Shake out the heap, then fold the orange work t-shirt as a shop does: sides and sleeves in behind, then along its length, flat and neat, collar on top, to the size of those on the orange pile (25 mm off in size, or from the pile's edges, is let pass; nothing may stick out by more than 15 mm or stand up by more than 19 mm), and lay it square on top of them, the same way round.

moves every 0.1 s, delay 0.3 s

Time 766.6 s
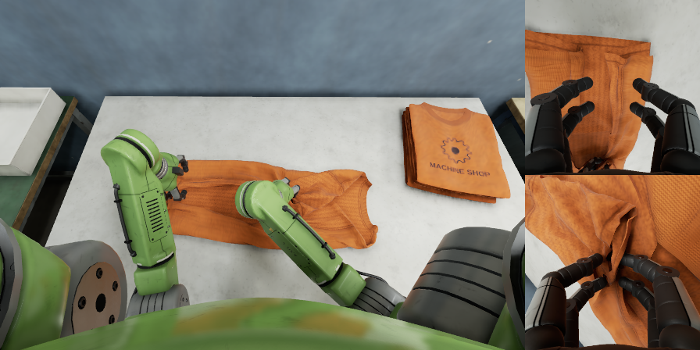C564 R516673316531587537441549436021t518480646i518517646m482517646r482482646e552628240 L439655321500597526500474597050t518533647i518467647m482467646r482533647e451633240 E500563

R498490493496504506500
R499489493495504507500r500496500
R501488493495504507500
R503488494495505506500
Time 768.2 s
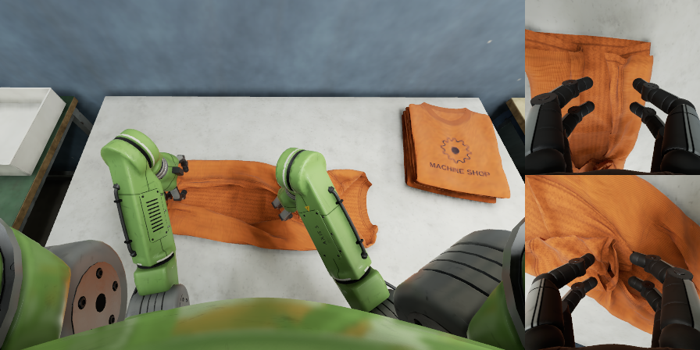C564 R523659305509599511414513451044t518470647i518530646m482530646r482470647e554621235 L439655322500597526500474597050t518533647i518467647m482467646r482533647e451633240 E500563

R501502500499500501500t500501500
R503507500497501502500t500506499i500493499m500492499r500508499
R505512500496502503500t500502500i500499500m500499500r500502500e498502499
R505513500496503504500t500504499i500495499m500495499r500505499e498502498
R505514500496503505500t500499501i500500501m500501501r500499501
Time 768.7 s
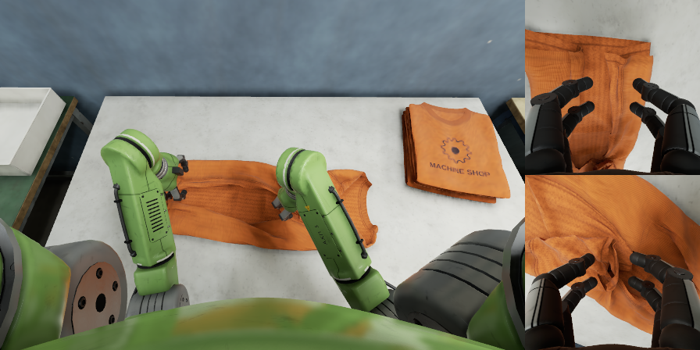C564 R523659305508599510414512451044t518470647i518530646m482530646r482470647e553621235 L439655322500597526500474597050t518533647i518467647m482467646r482533647e451633240 E500563

R505513500495502505500
R504511500496502504500
R502506500
hold
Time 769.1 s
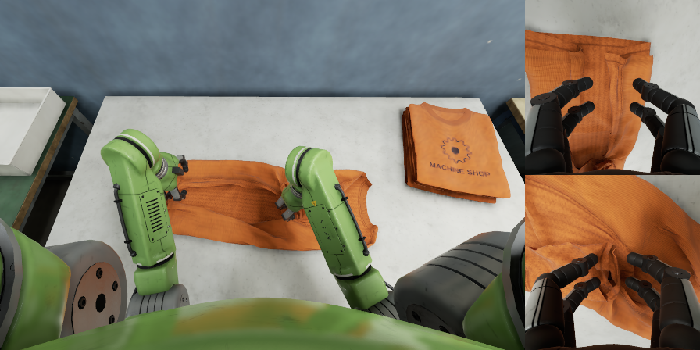C564 R524665306503600504411504454035t518474646i518526646m482525646r482475646e553622235 L439655322500597526500474597050t518533647i518467647m482467646r482533647e451633240 E500563

hold
R501505499
R501511500
R501514500
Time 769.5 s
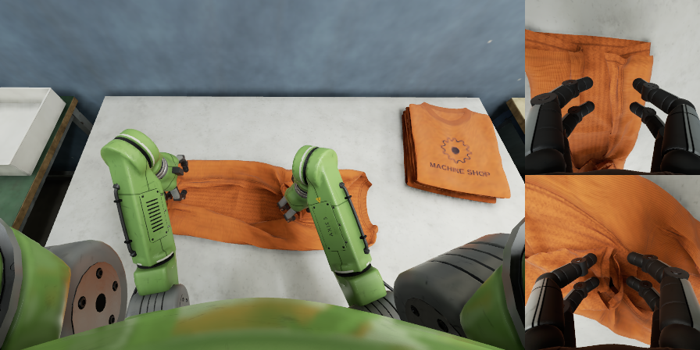C564 R525668306499600500410499455038t518473647i518527647m482527647r482473647e552623235 L439655321500597526500474597050t518533647i518467647m482467646r482533647e451633240 E500563

R501513500
R500508500
R500503499
R500500499
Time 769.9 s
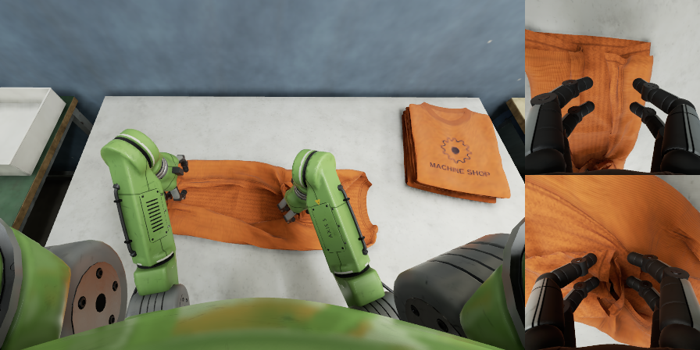C564 R526672306499600500410499455038t518473647i518527647m482527647r482473647e552625235 L439655321500597526500474597050t518533647i518467647m482467646r482533647e451633240 E500563

hold
hold
Rt500504500i500497500m500496500r500504500
Rt500507500i500495500m500494500r500506500
Ri500495500m500494500r500506500
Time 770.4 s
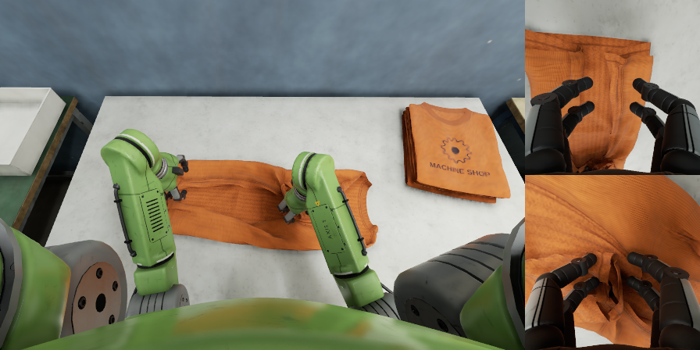C564 R526674306499600500410500455038t518473647i518527647m482527647r482473647e552626235 L439655322500597526500474597050t518533647i518467647m482467646r482533647e451633240 E500563

Rt500507500i500495500m500494500r500506500
Rt500507500i500495500m500494500r500506500
Rt500507500i500495500m500494500r500506500
Rt500507500i500495500m500494500r500507500
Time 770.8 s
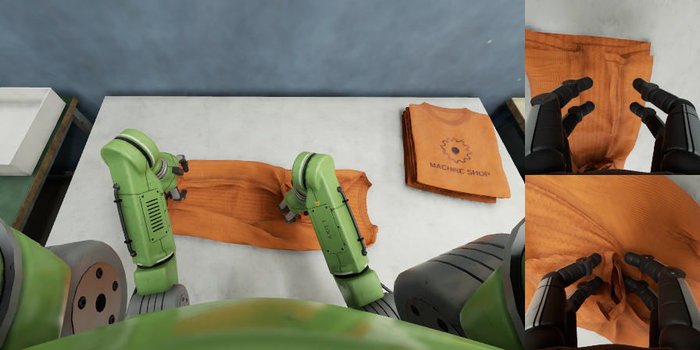C564 R526674306499600500410500455027t518479647i518522647m482521647r482478647e552626235 L439655321500597526500474597050t518533647i518467647m482467646r482533647e451633240 E500563

Rt500507499i500495499m500494499r500507499
Rt500507499i500494499m500494499r500507499
Rt500506500i500495500m500494500r500506500
Rt500505500i500496500m500495500r500505500
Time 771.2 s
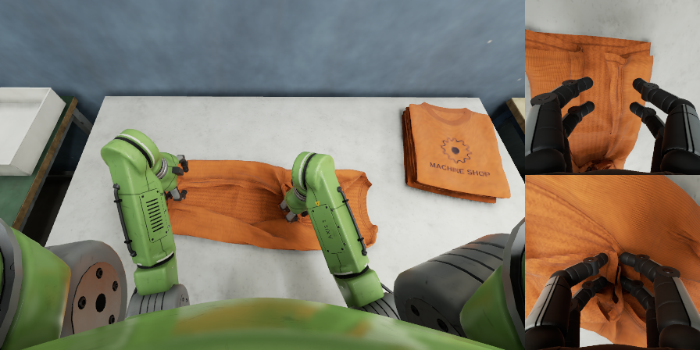C564 R526674306499600500410500455012t518488647i518517647m482514647r482486647e552626235 L439655321500597526500474597050t518533647i518467647m482467646r482533647e451633240 E500563

Rt500505500i500496500m500495500r500505500
Rt500505499i500495500m500494499r500507499
Ri500494500m500493499r500507499
Ri500493499m500492499r500508499
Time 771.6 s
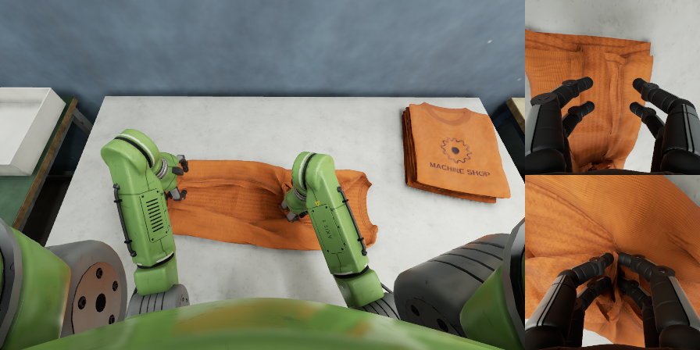C564 R526674306499600500410500455001t518495647i518512647m482509647r482491648e552626235 L439655321500597526500474597050t518533647i518467647m482467646r482533647e451633240 E500563

Rt500508496i500489495m500488494r500512494
Rt500521488i500471484m500470482r500531482
Rt501532479i500457470m500457467r500544466
Rt501535475i500453464m500453462r500547461
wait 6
R501496498501497499500
R503491497502495498500
R504489496502494497500
R504489496502493497500
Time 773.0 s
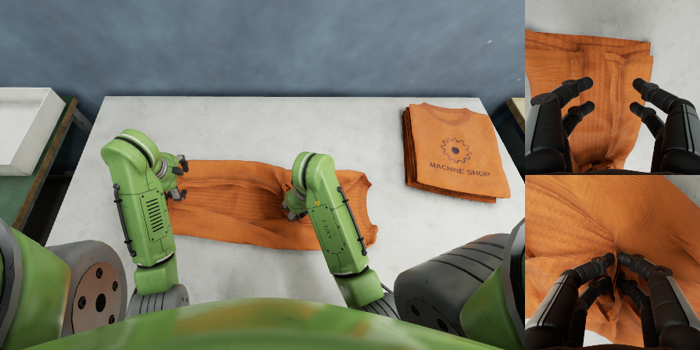C564 R526674306500600500411500455000t518497647i518512648m482508648r482493648e552626235 L439655321500597526500474597050t518533647i518467647m482467646r482533647e451633240 E500563

R503489496502493498500
R503490496502494498500
R502494497
hold
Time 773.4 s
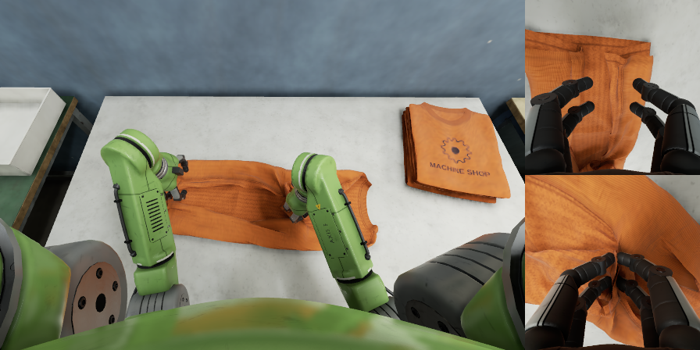C564 R527669305503600503415505447000t518497647i518512648m482508648r482492648e553624233 L439655322500597526500474597050t518533647i518467647m482467646r482533647e451633240 E500563

R501499500500499500500
hold
R500500499
hold
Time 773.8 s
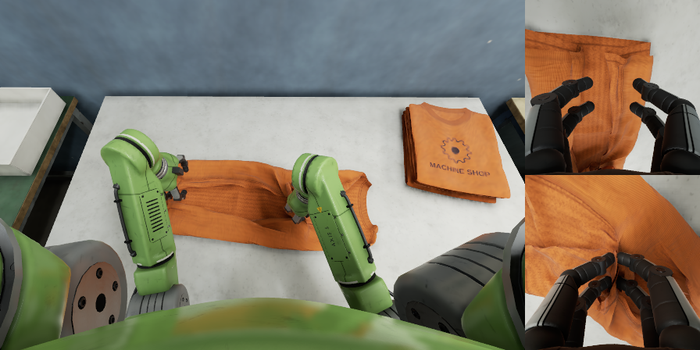C564 R528667304504600505418506444000t518497647i518512648m482508648r482492648e554623232 L439655322500597526500474597050t518533647i518467647m482467646r482533647e451633240 E500563

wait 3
R498503501499503501500
R496507502498505502500
R495509503498506502500
R495509503498507502500
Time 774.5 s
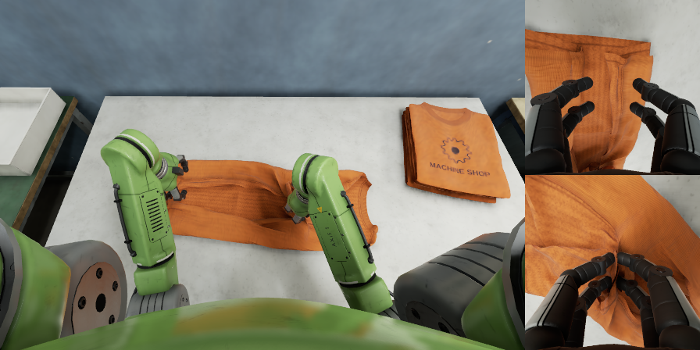C564 R528667304504600505418506443000t518497647i518512648m482508648r482492648e554623231 L439655322500597526500474597050t518533647i518467647m482467646r482533647e451633240 E500563

R494510502498507502500
R495509502498506502500
R497505501499503502500
hold
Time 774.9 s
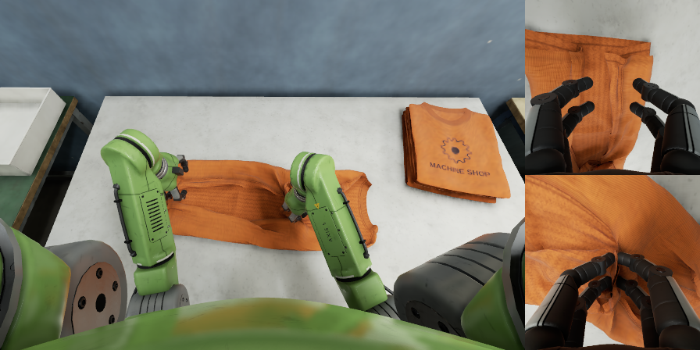C564 R526671305502600502413503450000t518497647i518512648m482508648r482493648e553625234 L439655321500597526500474597050t518533647i518467647m482467646r482533647e451633240 E500563

hold
hold
hold
R500500500t500533476i500454465m500454463r500546462
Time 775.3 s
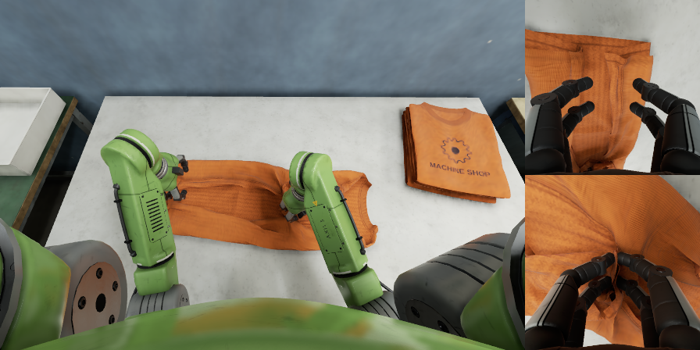C564 R524673305500600500411500455000t518497647i518512648m482508648r482493648e552626235 L439655321500597526500474597050t518533647i518467647m482467646r482533647e451633240 E500563

Rt500522485i500465477m500466476r500535475
Rt500498496i500490493m500493493r500507493
Rt500481499i500511498m500514498r500485498
Rt500479500i500516500m500518500r500481499
Rt500482501i500517502m500519501r500480501
Rt500493501i500508502m500509501r500491501
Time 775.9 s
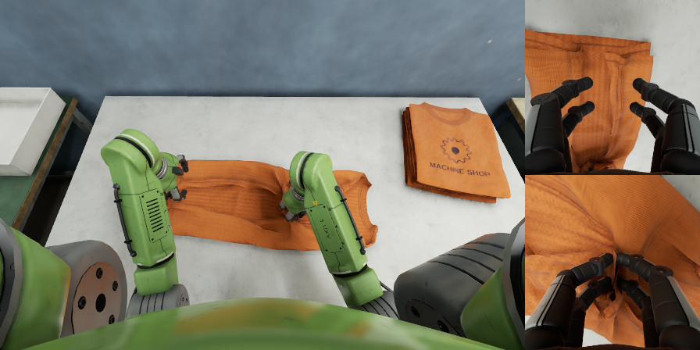C564 R524673306500600500411500455000t518493645i518510645m482509646r482492646e552626235 L439655321500597526500474597050t518533647i518467647m482467646r482533647e451633240 E500563

Rt500499500m500502500r500498500
Ri500498500m500498500r500501500
Rt500506498i500491497m500491498r500509498
Rt500510497i500485495m500485496r500515496
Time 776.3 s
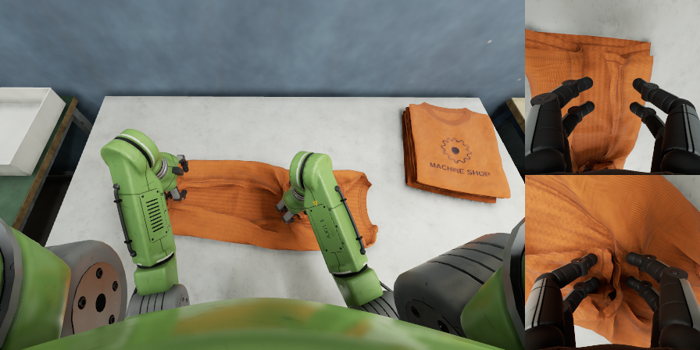C564 R524673306500600500411500455036t518474647i518526647m482526646r482473646e552626235 L439655321500597526500474597050t518533647i518467647m482467646r482533647e451633240 E500563

Rt500509498i500487496
Rt500504500i500494499m500494499r500506499
Rt500492503i500512504m500511504r500489504
R500499499m500513504
R500496500m500510502r500490502
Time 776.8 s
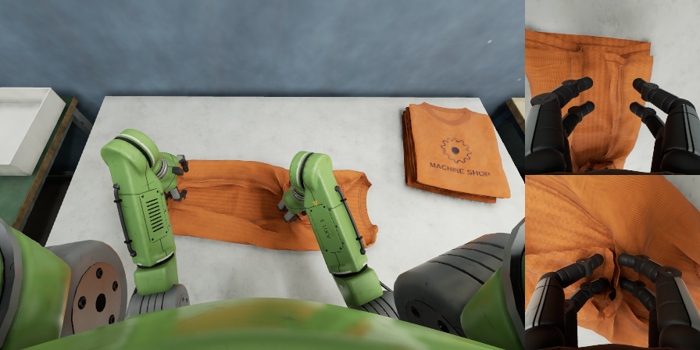C564 R524673306500600500411500455014t518483644i518513643m482514643r482486643e552626235 L439655321500597526500474597050t518533647i518467647m482467646r482533647e451633240 E500563

R501491500
R503489502
R505489503t500502500i500499500m500499500r500502500
R508492506t500504499i500494499m500495499r500505499
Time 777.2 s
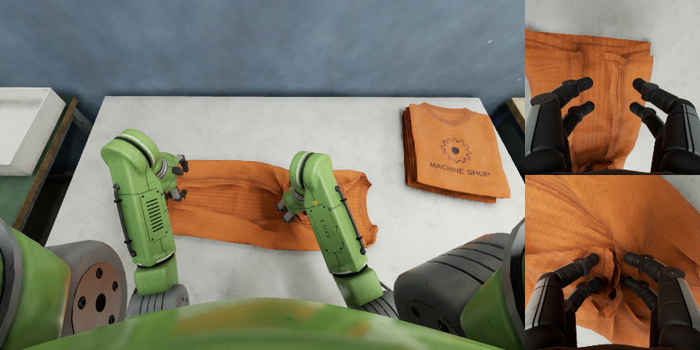C564 R524673306500600500411500455032t518476647i518523647m482524647r482476647e552626236 L439655321500597526500474597050t518533647i518467647m482467646r482533647e451633240 E500563

R511494508t500502500i500499500m500499500r500501500
R509496506
Rt500499500
hold
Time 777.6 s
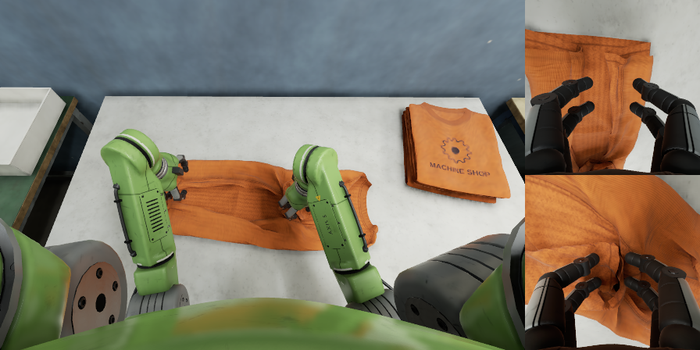C564 R526669307500600500411500455030t518477647i518523647m482523646r482477646e551624237 L439655322500597526500474597050t518533647i518467647m482467646r482533647e451633240 E500563

hold
R503505501
R506510502
R506513502
R504513501
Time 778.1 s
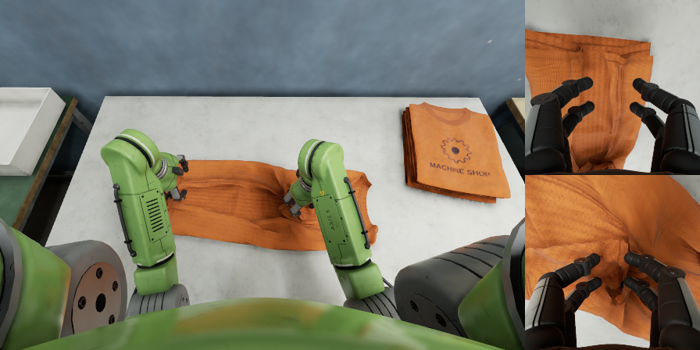C564 R529668309500600500411500455030t518477646i518523647m482523646r482477646e551623237 L439655321500597526500474597050t518533647i518467647m482467646r482533647e451633240 E500563

R502509500
R501503499
hold
hold
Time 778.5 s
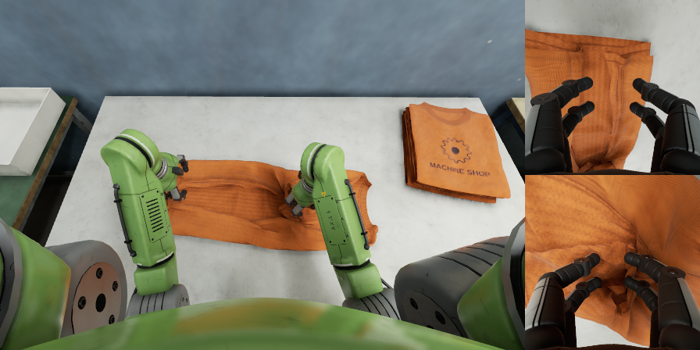C564 R531673310500600500411499455030t518477646i518523647m482523646r482477646e550626237 L439655321500597526500474597050t518533647i518467647m482467646r482533647e451633240 E500563

hold
Rt500502500i500497500m500498500r500502500
Rt500505500i500495500m500495500r500504500
Ri500495500r500504500
Rt500505500i500495500m500495500r500504500
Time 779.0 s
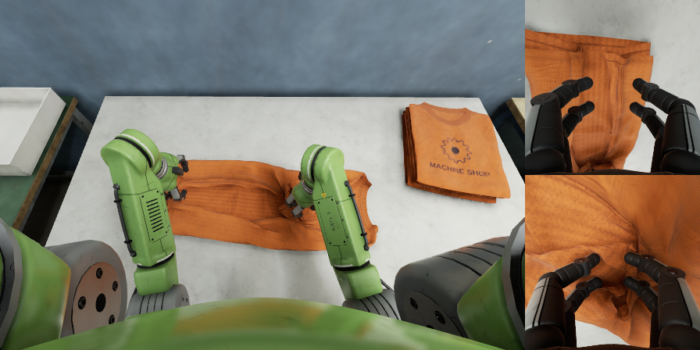C564 R531674310500600500411500455030t518477646i518523647m482523646r482477646e551626237 L439655321500597526500474597050t518533647i518467647m482467646r482533647e451633240 E500563

Rt500505500i500495500m500495500r500504500
Rt500505500i500495500m500495500r500504500
Rt500505500i500494500m500495500r500504500
Rt500505500i500494500m500495500r500504500
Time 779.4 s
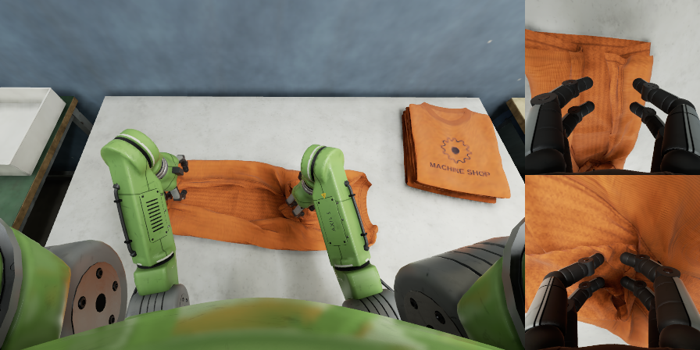C564 R531674310500600500411500455018t518483646i518517647m482518647r482481646e551626237 L439655321500597526500474597050t518533647i518467647m482467646r482533647e451633240 E500563

Rt500505500i500494500m500495500r500504500
Rt500505500i500494500m500495500r500505500
Rt500505500i500494500m500495500r500505500
Rt500505500i500493499m500495500r500505500
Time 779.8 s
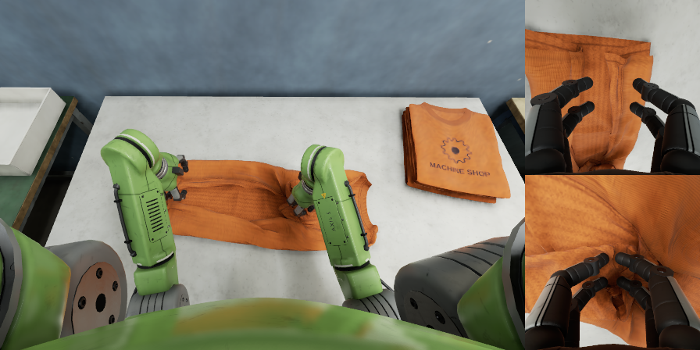C564 R531674310500600500411500455005t518489647i518510647m482512647r482486646e551626237 L439655321500597526500474597050t518533647i518467647m482467646r482533647e451633240 E500563

Rt500507499i500492499m500494500r500505500
Rt500503499i500496498m500494500r500505500
Rm500494499r500505500
Rr500506500
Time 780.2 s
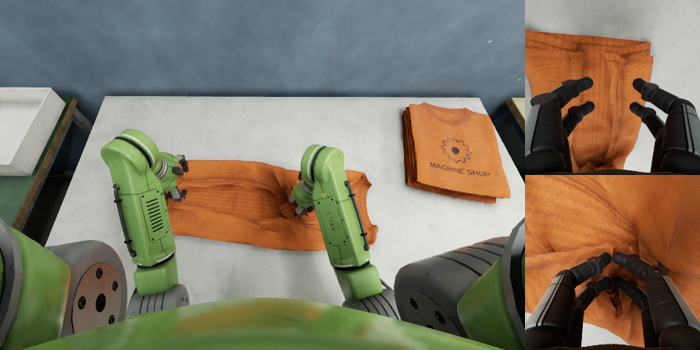C564 R531674310500600500411500455001t518492648i518508649m482507647r482491647e551626237 L439655321500597526500474597050t518533647i518467647m482467646r482533647e451633240 E500563

Rr500507499
Rt500515492i500478489m500480489r500519489
Rt500527484i500463475m500464475r500534475
Rt500535476i500453462m500455462r500544463
Rr500543464
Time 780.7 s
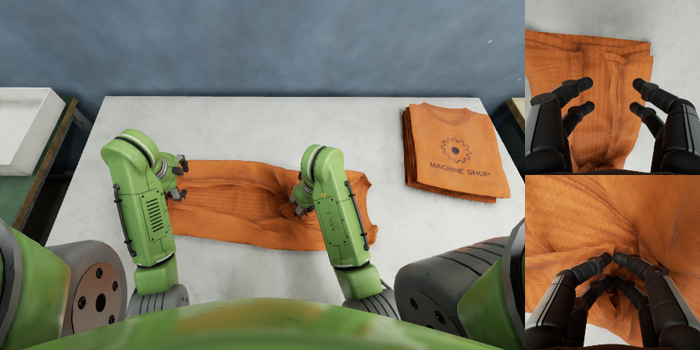C564 R531674310500600500411500455000t518492648i518509648m482505648r482494648e551626237 L439655321500597526500474597050t518533647i518467647m482467646r482533647e451633240 E500563

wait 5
R502494498501498499500
R503489496502495498500
R504487495502493497500
R504486495502492498500
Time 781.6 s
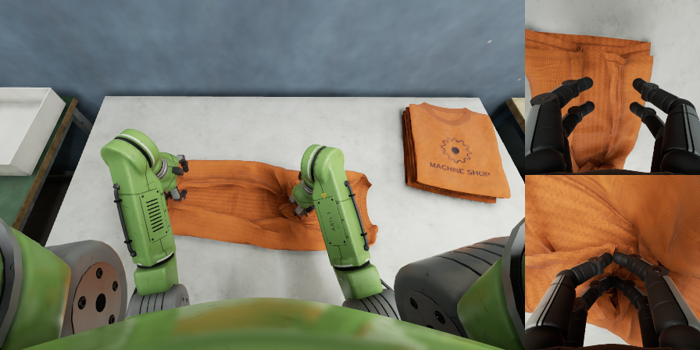C564 R531673310500600500411500455000t518493647i518508648m482504647r482495647e551626237 L439655321500597526500474597050t518533647i518467647m482467646r482533647e451633240 E500563

R504486495502493498500
R504488495502493498500
R502492497
hold
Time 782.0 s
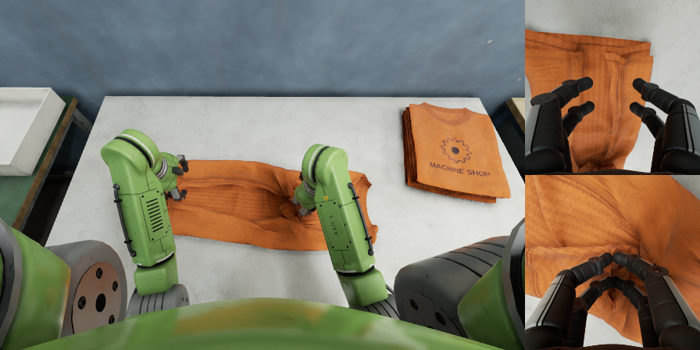C564 R533668308503600503416504446000t518493647i518508648m482504647r482495647e551624235 L439655322500597526500474597050t518533647i518467647m482467646r482533647e451633240 E500563

hold
hold
hold
hold
R502500495502497499500
